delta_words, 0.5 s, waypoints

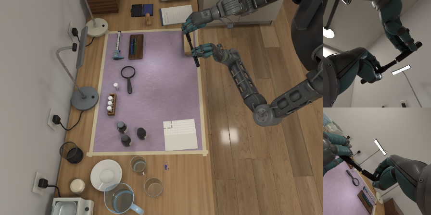R 58 958 919, -61 79 9, -75 -54 -39, 13, tips 14 33 124, 24 61 125, 6 60 125, -10 43 55. L 88 991 805, -97 1 -23, -3 98 18, 12, tips 16 -32 124, 24 -59 126, 6 -59 125, -10 -43 56. Base. Camera 1243, -6 88 47, 100 7 0

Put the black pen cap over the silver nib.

R right 1 down 1 near 2 tipaway 0 close 13t502514496i499493498m500492497r500500500 L right 0 close 12t503485495i499508498m500505498r500500500 B500500500
